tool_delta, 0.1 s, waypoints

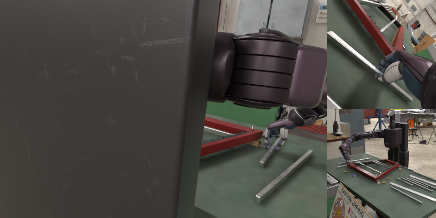R 411 315 734, 0 100 0, -80 0 60, 7, tips 13 29 104, 20 49 105, 5 50 105, -8 34 53, -18 33 48. Base. Camera 335, 2 27 96, 100 -7 0

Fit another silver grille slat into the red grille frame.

R500500494500500500493t502513495i498492497m500494498r500500498l501500498 B500500500
